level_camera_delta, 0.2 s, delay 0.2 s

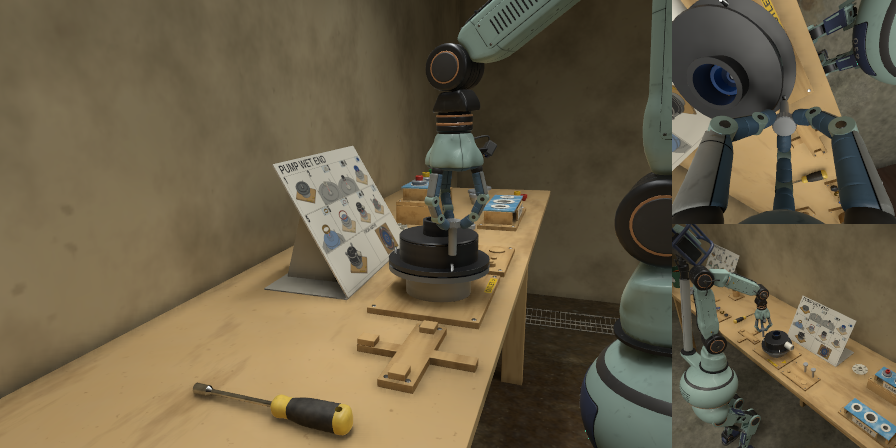R 193 200 848, 0 100 0, 8 0 -100, 22, tips 0 -18 145, 17 10 146, -17 10 145. Base. Camera 372, -1 23 97, 100 4 0

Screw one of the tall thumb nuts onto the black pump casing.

R500510500500500500485t500511495i488491494m513493493 B500500500
